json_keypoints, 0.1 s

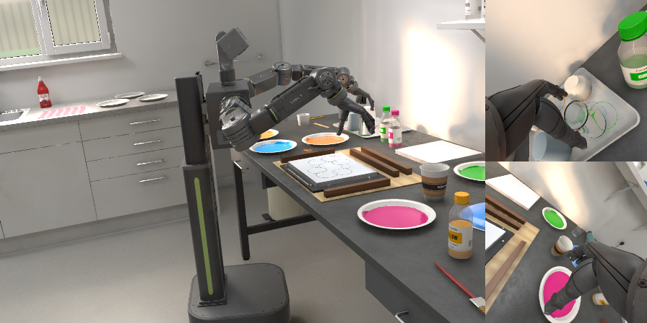R 443 -469 252, 0 0 -100, 100 0 0, 81, tips 13 -10 103, 18 89 104, 3 90 105, -11 90 102, -24 88 86. L 692 397 129, 0 0 -100, -97 -24 0, 79, tips 13 7 104, 20 -85 106, 5 -85 105, -8 -33 55, -18 -33 50. Base. Camera 93 -1974 645, -1 96 -29, 100 -2 -9
{"right": {"points": [443.5, -469.5, 371.9, 392.9, -469.3, 252.0, 493.5, -469.4, 251.8], "thumb": [12.6, -10.4, 103.3], "index": [17.7, 89.0, 104.3], "middle": [3.3, 89.6, 105.3], "ring": [-10.5, 89.9, 102.2], "little": [-23.7, 87.8, 85.8]}, "left": {"points": [691.5, 397.5, 249.3, 643.5, 385.1, 129.4, 739.6, 409.3, 129.3], "thumb": [12.8, 6.5, 104.1], "index": [19.9, -84.9, 105.6], "middle": [5.4, -85.3, 105.4], "ring": [-8.3, -33.3, 55.2], "little": [-17.6, -32.5, 49.8]}, "base": [0.0, 0.0, 0.000]}

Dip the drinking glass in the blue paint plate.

{"right": {"points": [443.5, -469.3, 371.9, 392.9, -469.3, 252.0, 493.5, -469.3, 251.8]}, "left": {"points": [697.4, 400.9, 228.0, 654.1, 389.7, 108.0, 740.8, 411.5, 108.0], "thumb": [12.8, 0.4, 104.7], "index": [19.9, -80.9, 105.6], "middle": [5.4, -80.8, 105.4], "ring": [-8.3, -33.6, 55.2], "little": [-17.5, -32.6, 49.9]}, "base": [0.0, -0.2, 0.000]}
